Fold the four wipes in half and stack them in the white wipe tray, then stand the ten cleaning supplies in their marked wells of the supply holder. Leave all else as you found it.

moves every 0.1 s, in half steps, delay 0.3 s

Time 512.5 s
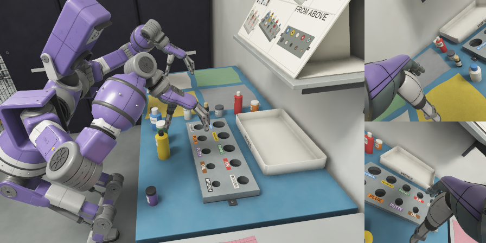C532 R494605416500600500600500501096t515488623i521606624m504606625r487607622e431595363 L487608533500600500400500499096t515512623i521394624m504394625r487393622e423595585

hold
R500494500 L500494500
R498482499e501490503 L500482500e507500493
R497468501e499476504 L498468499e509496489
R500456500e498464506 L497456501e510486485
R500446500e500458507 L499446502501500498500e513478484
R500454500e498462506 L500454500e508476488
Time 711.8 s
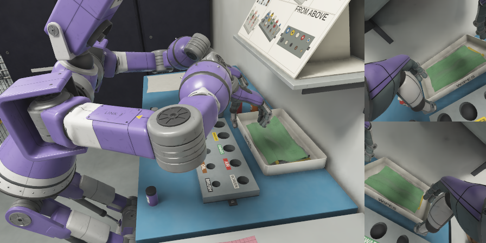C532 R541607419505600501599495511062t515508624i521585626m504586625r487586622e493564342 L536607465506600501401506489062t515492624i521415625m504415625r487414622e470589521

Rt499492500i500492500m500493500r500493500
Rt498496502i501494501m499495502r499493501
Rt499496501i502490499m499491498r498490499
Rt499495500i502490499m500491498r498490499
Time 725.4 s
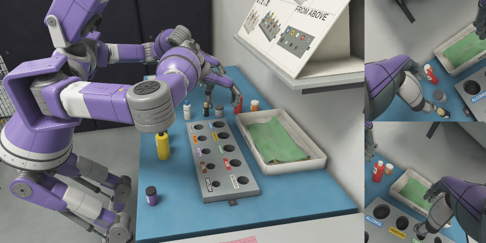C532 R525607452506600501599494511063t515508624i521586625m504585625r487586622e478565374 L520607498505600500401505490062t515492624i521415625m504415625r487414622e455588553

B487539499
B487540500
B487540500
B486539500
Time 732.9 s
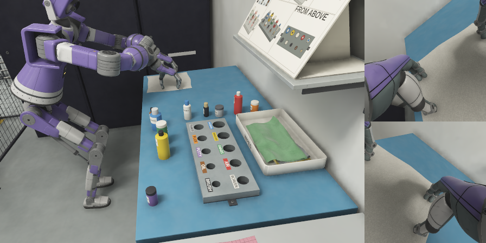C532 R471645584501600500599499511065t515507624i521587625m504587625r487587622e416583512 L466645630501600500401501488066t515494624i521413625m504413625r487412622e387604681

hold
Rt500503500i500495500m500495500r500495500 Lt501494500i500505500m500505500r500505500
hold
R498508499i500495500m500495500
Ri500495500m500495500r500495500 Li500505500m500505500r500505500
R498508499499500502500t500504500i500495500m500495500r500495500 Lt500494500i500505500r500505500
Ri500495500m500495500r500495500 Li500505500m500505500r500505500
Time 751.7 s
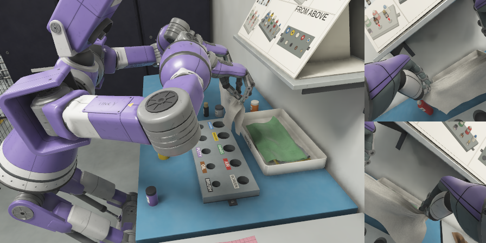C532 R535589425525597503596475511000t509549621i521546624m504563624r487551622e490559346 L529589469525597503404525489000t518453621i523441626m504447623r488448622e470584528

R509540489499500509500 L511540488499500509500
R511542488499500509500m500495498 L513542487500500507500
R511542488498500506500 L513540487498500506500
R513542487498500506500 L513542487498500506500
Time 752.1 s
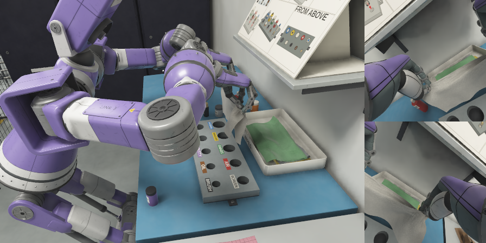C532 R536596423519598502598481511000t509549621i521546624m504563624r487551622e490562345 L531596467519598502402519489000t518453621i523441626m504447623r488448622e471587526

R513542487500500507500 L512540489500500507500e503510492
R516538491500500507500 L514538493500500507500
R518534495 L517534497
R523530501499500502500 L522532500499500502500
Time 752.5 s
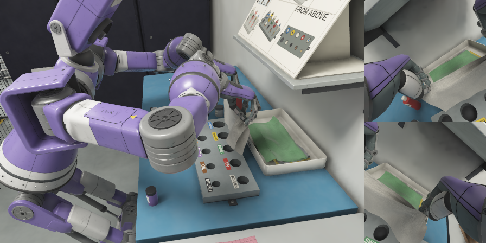C532 R538604421514599501598486511000t509550620i521546624m504563624r487551622e489566344 L533604464514599501402514489000t518453621i523441626m504447623r488448622e471591523

R527528503 L529528503499500502500
R534526503501500503500 L536526504
R538524504 L538524504
R538524504 L540524505500500500500
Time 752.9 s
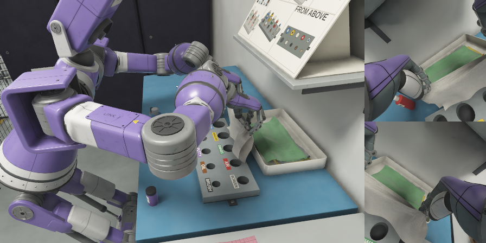C532 R542613420510599501599490511000t509550620i521546624m504563624r487551622e489570344 L537613463510599501401510489000t518453621i523441626m504447623r488448622e472593521

R538522504 L540522505
R539522502 L538522504
R538522504 L536522504500500500500
R538522504 L537522505
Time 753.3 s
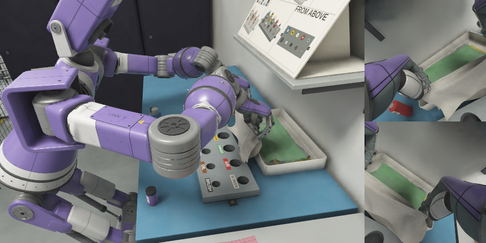C532 R550618421508600501599492511000t509550620i521546624m504563624r487551622e491572347 L545618464509600501401509489000t518453621i523441626m504447623r488448622e473594519

R538520504 L538520504
R539520502 L538520504
R538520504 L538520504e510494485
R536520504 L537518505
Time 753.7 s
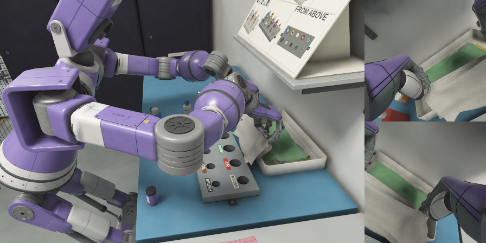C532 R557622421508600501599492511000t509550620i521546624m504563624r487551622e493575351 L552622464508600501401508489000t518453621i523441626m504447623r488448622e474595516

R534518503 L533518505
R529516503 L529516503
R528514502499500497500 L528514504
R523512501 L525510502499500497500
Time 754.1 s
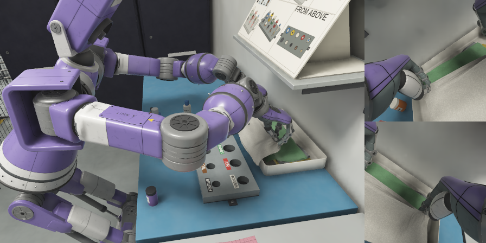C532 R566627422508600501599492511000t509550620i521546624m504563624r487551622e495577356 L562627465508600501401509489000t518453621i523441626m504447623r488448622e477595512

R521510502 L519510503
R516508501501502498500 L515510503501500498500
R513508502 L512508501501500498500
L509504501
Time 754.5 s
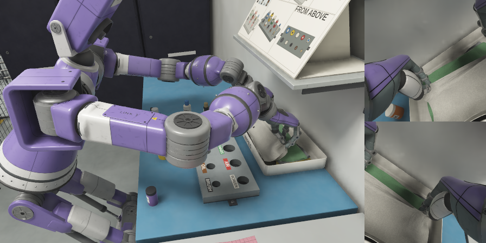C532 R572630423509600501599491511000t509550620i521546624m504563624r487551622e496578360 L567630466509600501401509489000t518453621i523441626m504447623r488448622e478595508

R504502501
L502500501
hold
hold
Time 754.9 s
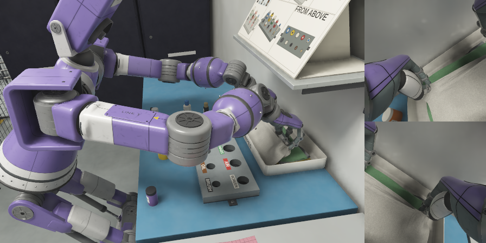C532 R575632423510600501599490510000t509550620i521546624m504563624r487551622e497579362 L570632466510599501401510489000t518453621i523441626m504447623r488448622e479595506

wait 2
R503502499 L502502501
R507502500 L506502502
R512504503 L511504502501500498500
R517506504499498497500 L515506503
R521508504 L518510505
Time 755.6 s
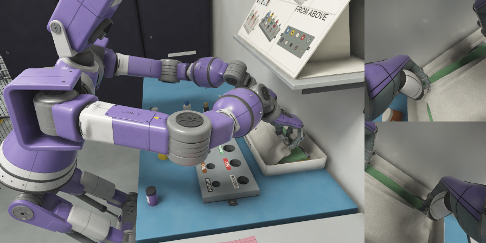C532 R575632423510599501599490510000t509550620i521546624m504563624r487551622e497579363 L571632467510599501401510489000t518453621i523441626m504447623r488448622e479595506

R522510503499500497500 L518508505499500497500
R523510505 L518508505
R521510504499500497500 L518510505499500497500
R523510505501500496500 L521510504501500496500
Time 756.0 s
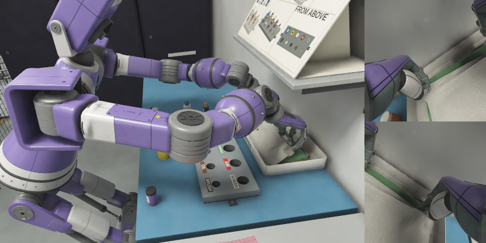C532 R579633424511599501599489511000t509550620i521546624m504563624r487551622e497580366 L573634467511599502401511489000t518453621i523441626m504447623r488448622e480595504

R522510503501500496500 L520510506
R519510503501500496500 L518510505501500496500
R518510502501500496500 L517510504501500496500
R513508502 L512508503
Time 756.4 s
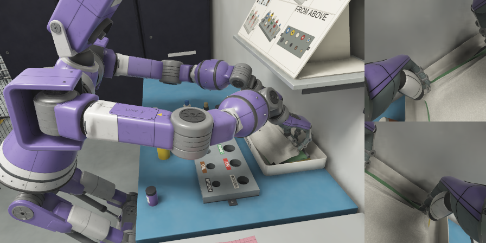C532 R583635425513599501599487511000t509550620i521546624m504563624r487551622e498581371 L578635468513599501401513489000t518453621i523441626m504447623r488448622e481595501

R509504501 L506504502501500498500
R504500501 L503502499
hold
L500500500
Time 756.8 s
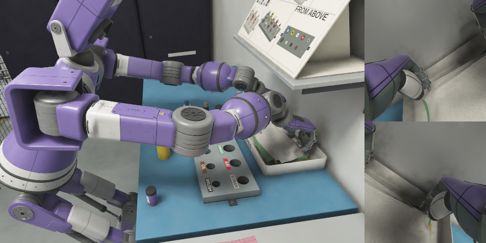C532 R587638426515599501598485511000t509550620i521546624m504563624r487551622e498583374 L581637469515599502402515489000t518453621i523441626m504447623r488448622e482595499

R500500500
hold
Rt509517492i498486493
Rt508508496i499494497m500497499r500504500 Lt499490495i497512495m500500499r500497500
Rt507491502i500509501m500501501r500508500 Lt497506501i498502498m500493501r500491500
R498500499t506479504i500518502m500503501r501512500 Lt497518503i498495500m500488502r500492499
Rt507476504i500522501m500504501r501509499 Lt497520504i500493500m500489502r500491500
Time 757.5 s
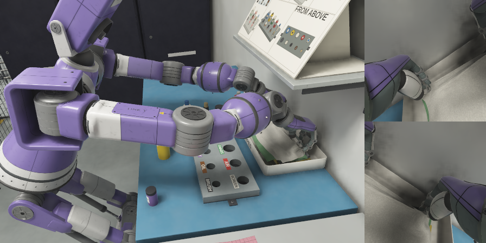C532 R588638426516599501598484511000t509550620i521546624m504563624r487551622e498583375 L582638469516599502402516490000t518453621i523441626m504447623r488448622e482595498

Rt509473505i500523501r500509500 Lt498516503r500493500
Rt503490501i500509500m500501500 Lt500506501i500497500
Rt500499500i500501500
Rr500502500
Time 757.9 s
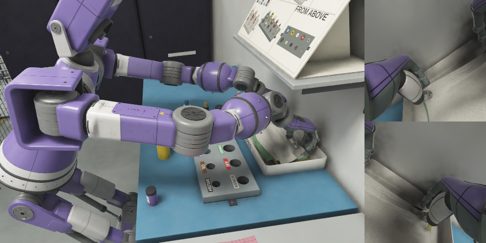C532 R588638426516599501598484511019t514531624i521563625m504566625r488562621e498583375 L582638469516599502402516489019t515469624i521436625m504435625r488438621e482595498

Ri500498500 L498500499
hold
R497500501 L497500501
hold
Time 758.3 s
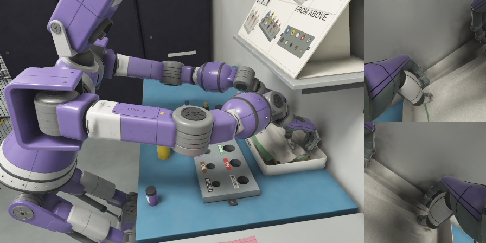C532 R588638426516599501598484511026t516526624i521567625m504567625r487567622e498583375 L582638469516599502402516490024t515473625i521434625m504434626r488434621e482595498

hold
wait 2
R500498500501500498500 L500498500
R500494500 L500494500
R497488501499500497500 L500488500499500497500
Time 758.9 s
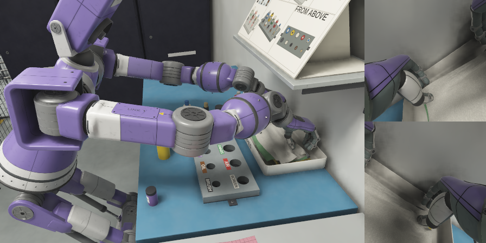C532 R587638426516599501598484511026t515526624i521567625m504567625r488567622e498583374 L581638469516599502402516489024t515473625i521434625m504434626r488434621e481595499

R494482501501500496500 L498484499501500496500
R493482500501500496500 L497484501501500496500
R491484499501500496500 L497484501501500496500
R489484498501502496500 L494484501499500494500
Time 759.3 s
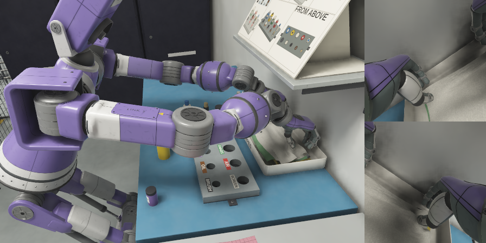C532 R587636426517598502598483511026t515526624i521567625m504567625r488567622e498582373 L581636469517599502402517489024t515473625i521434625m504434626r488434621e481595499

R488486499501500496500 L491486499499500494500
R488486499502500494500 L488486499501500496500
R487488498 L488486497501500496500
R489490498501500496500 L489490498501500496500e496496517
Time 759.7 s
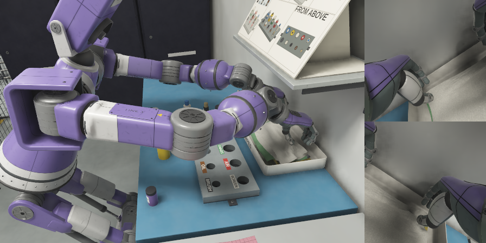C532 R585632426521598502597479510026t515526624i521567625m504567625r488567622e498581369 L580632469521598502403521489024t515473625i521434625m504434626r488434621e481595502

R493494500 L493494500e497496512
hold
hold
hold
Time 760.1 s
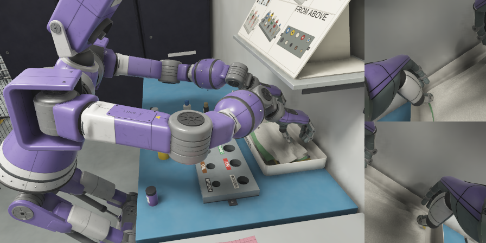C532 R583630425525597503596475510026t515526624i521567625m504567625r488567622e497580365 L578630469524597502404524489024t515473625i521434625m504434626r488434621e479595505

hold
R496498499t500496500i500504500m500504500r500504500 L496498499t500502500i500498500m500498500r500498500
R489494498t500491500i500509500m500509500r500509500 L491494499t500507500i500493500m500493500r500492500
R482490495t500486500i500514500m500515500r500512500 L483490501t500513500i500487500m500488500r500488500
R476484493t500485500i500515500m500515500r500513500 L473486501t500517500i500483500m500484500r500487501
R467480492r500511500 L464482500t500518500i500482500m500482500r500485501
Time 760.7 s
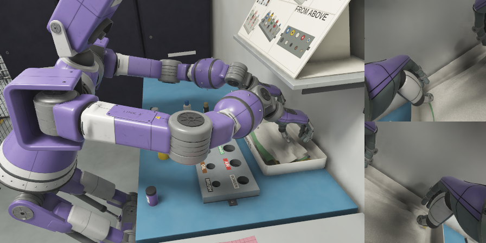C532 R582630425524597503596475510027t515526624i521568625m504567625r488568622e497580365 L578630469524597502403524490024t515473625i521434625m504433626r488434621e479595506

R457476488499500502500 L458478501t500518500i500482500m500482500r500482500
R447472482r500503500 L450474503r500485499
R443470477499500504500 L449474505501500503500
R439468472e482472452 L452474507499500504500
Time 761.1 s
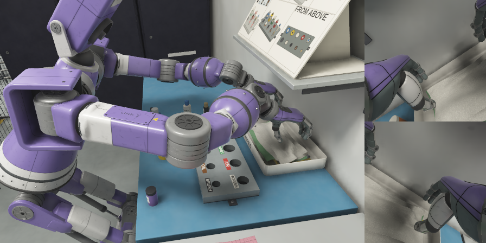C532 R577627424525597503596475510059t515510624i521584625m504584625r488583622e496579360 L572627469524597502404524490058t515489625i521416626m504417626r487419622e477596510

R438468466499500504500e477474448 L459472511499502504500
R438472459498500506500 L464474515501502506500
R443474452499500509500 L469476518500504507500
R444474444499500512500 L471478522499504509500
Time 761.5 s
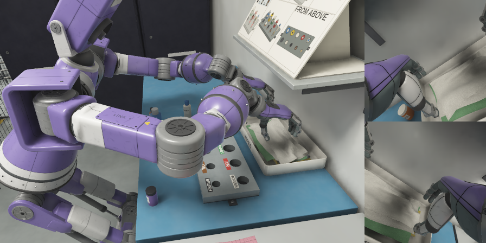C532 R567621420523597502597477510062t515508624i521586625m504585625r488586622e492575350 L563622469524597502403524490082t515502625i521404626m504405626r487404621e473596517

R448474441498500513500 L475478524499504509500e488478528
R448476434498500513500 L477480528499506512500
R452478432498498513500 L478484529499506512500
R455480430499500512500 L483484529499506509500
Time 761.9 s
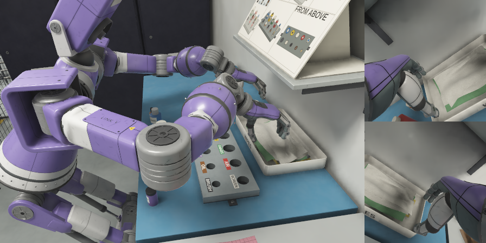C532 R553614410518598502598481510062t515508624i521586625m504585625r488586622e485571338 L555616473519598502402519492083t515502625i521404626m504405626r487404621e470594523

R457484428498500511500 L486488532499506509500
R458486429499500509500 L489490531499506509500
R461486429500500507500 L491492532500506507500
R464490431498498506500 L493494532501506506500
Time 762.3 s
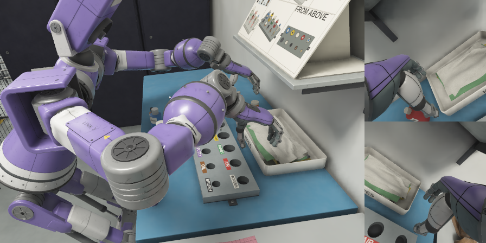C532 R543610397511599501599489511062t515508624i521586625m504585625r488586622e475568326 L550612478513599501401513495083t515502625i521404626m504404626r487404621e467590528

R465490429498498506500 L493494532501504506500
R466490425499498504500 L492494533500504507500
R468492421499498504500 L494494534499504504500
R470494425499496504500 L495496533499504504500
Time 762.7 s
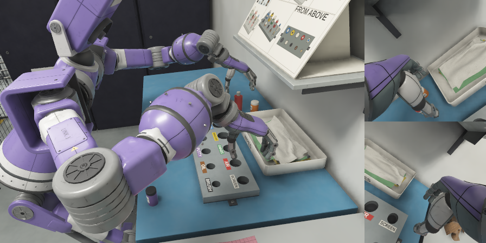C532 R533607380505600500599495511062t515508624i521586625m504585625r488586622e462567316 L547610486507600500400507500083t515502625i521404625m504404626r487404621e465588532

R476494431499496504500 L495498530499504504500
R482496437 L497498527501504503500
R483498446501498503500 L496498524501504503500
R487500458 L497500519
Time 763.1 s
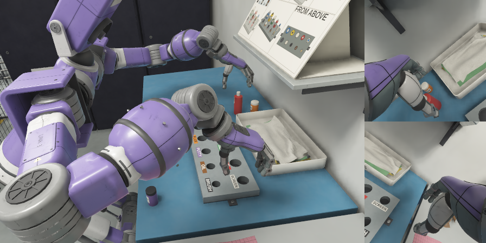C532 R526605364502600500599498513062t515508624i521586625m504585625r488586622e447567309 L546609493503600500400503503083t515502625i521404626m504404626r487404621e462587535

R492500466499498502500 L499500516501502503500
R495500475 L501500510
R497500486 L501500506
L499500504
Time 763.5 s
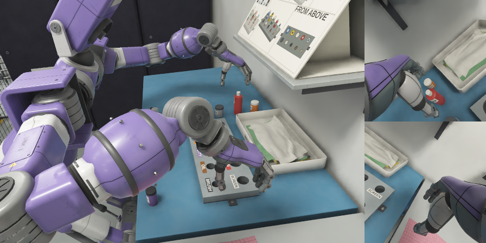C532 R523604352500600500599500515062t515508624i521586625m504585625r488586622e437567307 L545609498501600500400501506083t515502625i521404626m504404626r487404621e460586537

R499500497
L500500500
R500500500
hold
